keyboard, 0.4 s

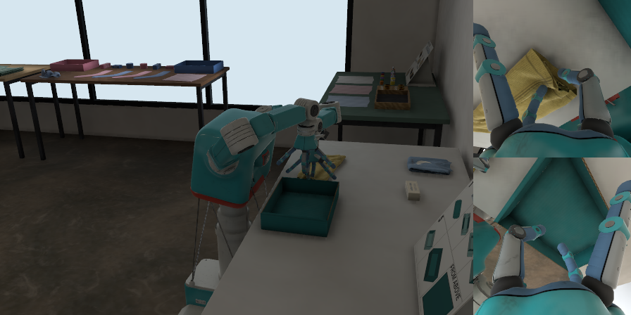R 216 638 1554, 0 100 -1, -28 -1 -96, 32, tips 0 -23 123, 97 0 108, 0 23 123, -96 0 109. L 264 758 1746, 0 100 1, -42 0 -91, 28, tips 0 21 123, 96 0 109, 0 -21 123, -96 0 109. Base. Camera 781, -1 35 94, 100 4 0

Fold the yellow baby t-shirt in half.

L> a7 f1 s17 x1
